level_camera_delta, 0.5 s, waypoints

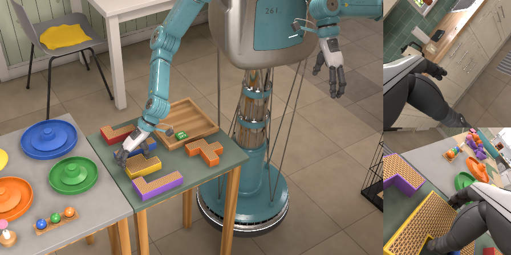R -184 1205 1191, 0 100 0, -86 0 -52, 73, tips 15 4 125, 21 92 126, 4 93 125. L 410 824 1151, 0 100 0, -31 0 95, 96, tips 15 12 123, 21 -106 124, 4 -106 125. Base. Camera 1237, 1 66 75, 100 -1 0

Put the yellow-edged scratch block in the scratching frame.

R501473502500500499485t501526498i499483500m500489499 L500500500 B500500500
